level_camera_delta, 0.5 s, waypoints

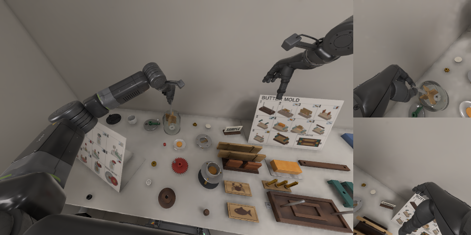R 370 247 401, 0 100 0, 13 0 99, 96, tips 15 -12 123, 21 106 124, 4 106 125, -13 107 122, -28 104 102. L -35 405 515, 0 100 0, -35 0 -94, 0, tips 16 -39 124, 16 -56 125, 6 -45 63, -10 -43 56, -22 -42 51. Base. Head 7 46. Camera 650, 0 72 69, 100 0 0

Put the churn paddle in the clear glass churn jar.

R500500500500500500500t500500500i500500500r500500500 L500531500t501488496i502511495m500500500r500500501l501500500 B500500500 E500499
